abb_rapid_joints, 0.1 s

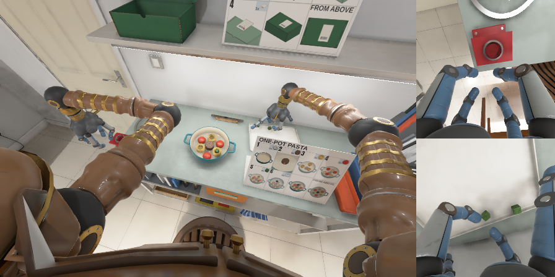R joints 35 77 -101 59 84 -74 4, 837 -318 47, 0 0 -100, 92 38 0, 32, tips 0 -26 163, 144 0 160, 0 26 163, -146 0 158. L joints -6 67 86 108 -69 -101 21, 475 648 171, 0 0 -100, 50 -87 0, 54, tips 0 37 179, 36 0 179, 0 -36 179, -36 0 179. Torso joints 443. Base. Camera 111 11 818, 58 9 -81, 15 -99 0
T_ROB_R: MoveAbsJ [34.9,76.9,-100.9,59.0,83.9,-74.1,3.8], vmax, fine, tool0;
T_ROB_R: g_MoveTo 31.8;
T_ROB_R: Set_thumb [0.0,-25.8,163.0];
T_ROB_R: Set_index [143.5,0.1,159.8];
T_ROB_R: Set_middle [0.2,25.6,162.5];
T_ROB_R: Set_ring [-145.6,-0.2,157.7];
T_ROB_L: MoveAbsJ [-6.0,67.5,85.6,108.1,-69.4,-100.8,20.8], vmax, fine, tool0;
T_ROB_L: g_MoveTo 53.8;
T_ROB_L: Set_thumb [0.0,36.9,178.7];
T_ROB_L: Set_index [36.3,0.0,178.7];
T_ROB_L: Set_middle [0.0,-36.5,178.7];
T_ROB_L: Set_ring [-36.5,0.0,178.7];
Set_torso [443.3];
Set_base [0.0,0.0,0.0];

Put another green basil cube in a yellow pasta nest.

T_ROB_R: MoveAbsJ [34.5,75.5,-100.9,57.8,82.9,-72.9,3.4], vmax, fine, tool0;
T_ROB_R: Set_thumb [0.0,-26.0,162.9];
T_ROB_R: Set_index [146.4,0.1,157.0];
T_ROB_R: Set_middle [0.2,25.9,162.5];
T_ROB_R: Set_ring [-145.8,-0.2,157.5];
T_ROB_L: g_MoveTo 54.2;
T_ROB_L: Set_thumb [0.0,36.9,178.4];
T_ROB_L: Set_index [36.6,0.0,178.4];
T_ROB_L: Set_middle [0.0,-36.8,178.4];
T_ROB_L: Set_ring [-36.8,0.0,178.3];
Set_base [-0.1,0.1,0.0];
